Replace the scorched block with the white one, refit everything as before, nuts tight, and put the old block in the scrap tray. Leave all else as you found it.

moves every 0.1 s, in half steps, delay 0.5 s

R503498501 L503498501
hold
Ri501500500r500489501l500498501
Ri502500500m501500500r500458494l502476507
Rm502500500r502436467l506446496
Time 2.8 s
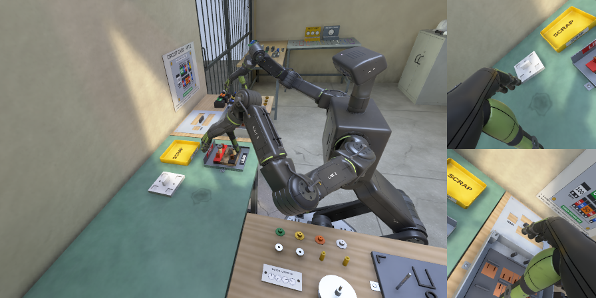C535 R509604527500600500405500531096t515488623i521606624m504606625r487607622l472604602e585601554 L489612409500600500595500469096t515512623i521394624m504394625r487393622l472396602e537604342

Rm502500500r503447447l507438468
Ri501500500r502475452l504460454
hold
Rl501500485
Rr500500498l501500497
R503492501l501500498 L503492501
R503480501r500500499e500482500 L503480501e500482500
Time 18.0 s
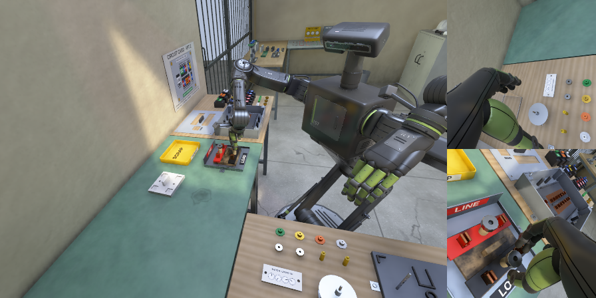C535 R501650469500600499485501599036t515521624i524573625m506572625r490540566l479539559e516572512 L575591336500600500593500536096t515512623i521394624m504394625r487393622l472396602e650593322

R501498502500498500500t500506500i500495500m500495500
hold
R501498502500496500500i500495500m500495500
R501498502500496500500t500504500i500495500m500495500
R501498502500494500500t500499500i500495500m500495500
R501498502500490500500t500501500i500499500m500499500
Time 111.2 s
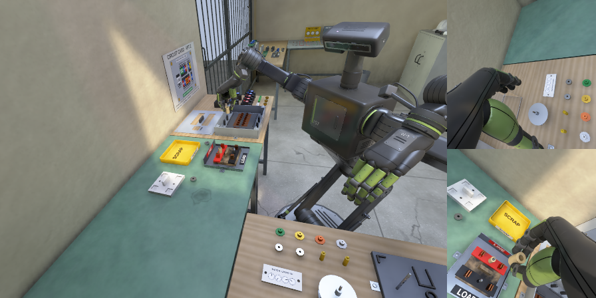C535 R496595466500600500402500520012t515533624i524559626m506559626r490543556l478542551e528564536 L575591336500600500593500536096t515512623i521394624m504394625r487393622l472396602e650593322

R436572472499496503500t501512496m500495497e471532476
R450590479499496503500e471544487
R460600485498494501500e471554495
R469600488498494501500t501509497m500495498
R475602490498496501500t501508498i499495499m500496499
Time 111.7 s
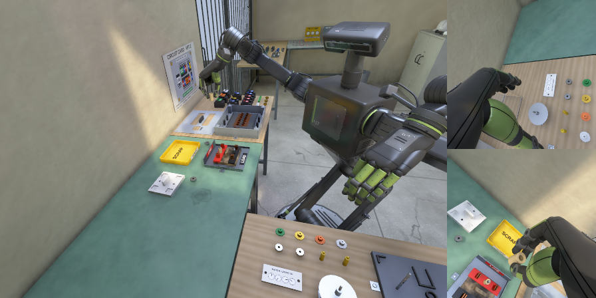C535 R479579458501600500401501515012t515533624i524559626m506559626r490543556l478542551e527555523 L575591336500600500593500536096t515512623i521394624m504394625r487393622l472396602e650593322

R480604491498496501500t500507498
R484606493500494500500e484544501
R488604496500494500500e486544499
R491604496498496501500t501509498i499495498e487544498
R493606497498496501500e488546496
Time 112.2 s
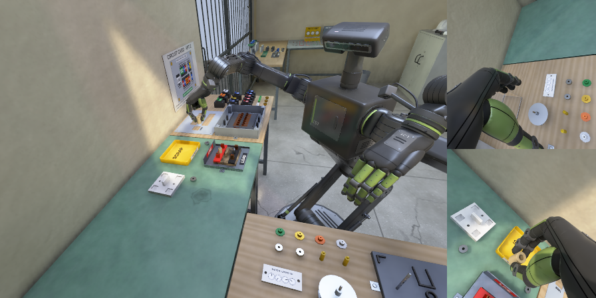C535 R465603451500600500401500510011t515533624i524559626m506560625r490543556l478542551e519567519 L575591336500600500593500536096t515512623i521394624m504394625r487393622l472396602e650593322

R494604499500494500500e489546493
R496604500500494500500
R497600502498496501500
R499582503498496501500
R501560502501494502500
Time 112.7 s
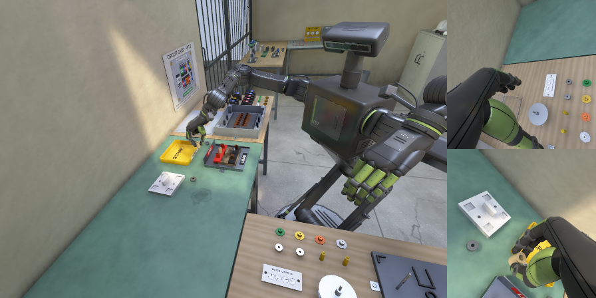C535 R460632448500600500400500506012t515533624i524559626m506560626r490543556l478542551e515580519 L575592336500600500593500536096t515512623i521394624m504394625r487393622l472396602e650593322

R503530501
hold
hold
hold
R499498503
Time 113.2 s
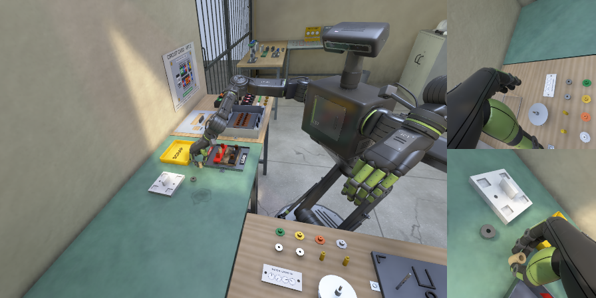C535 R459660448500600500400500501012t515533624i524559626m506560626r490543556l478542551e512593517 L575591336500600500593500536096t515512623i521394624m504394625r487393622l472396602e650593322

hold
R501500502
R501504502
R501508502e499500494
R502510503e499498494
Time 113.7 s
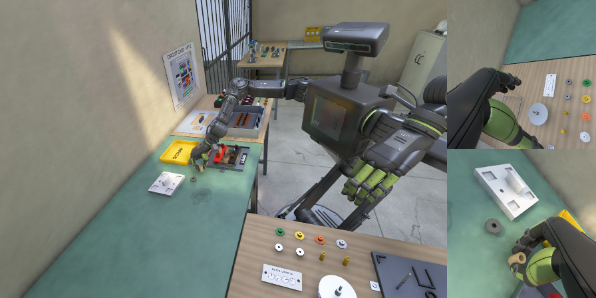C535 R459664448500600501400500499012t515533624i524559626m506560626r490543556l478542551e512595517 L575591336500600500593500536096t515512623i521394624m504394625r487393622l472396602e650593322

R502508503t502508497
R501498502
Rt502509497
R501498502
hold
